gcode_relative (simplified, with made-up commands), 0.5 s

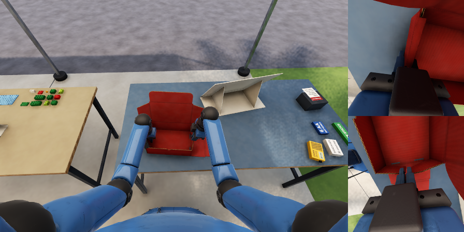R 515 -114 860, 2 21 -98, 100 -5 1, 8. L 533 144 799, 8 0 -100, -7 -100 0, 14. Base. Head 0 54. Camera 98 -1 1635, 59 0 -81, 0 -100 0

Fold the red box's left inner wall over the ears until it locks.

T1 G91 G1 X0.0 Y0.0 Z0.0 A0.0 B0.0 C0.0 S9.1
T2 G91 G1 X0.1 Y0.0 Z6.9 A0.0 B0.0 C0.0 S0.5
